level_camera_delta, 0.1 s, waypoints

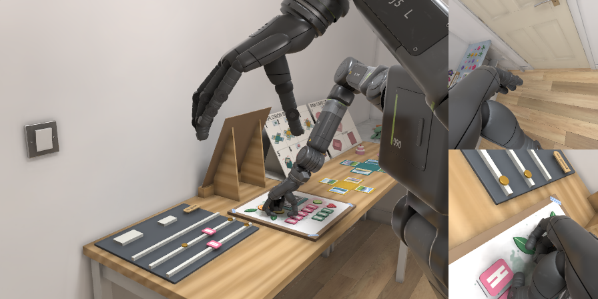R 193 595 1297, 10 99 -3, -98 11 19, 22, tips 17 20 107, 17 71 106, 7 43 73, -10 40 64, -21 39 57. L 33 114 516, 0 100 0, 100 0 4, 96, tips 15 12 123, 21 -106 124, 4 -106 125, -13 -107 122, -28 -104 102. Base. Camera 609, 0 27 96, 100 0 0

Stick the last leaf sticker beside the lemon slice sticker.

R500496500501500500502t500499500i499504502m500500502r500501501l500500502 L499500501500500500500 B500500500
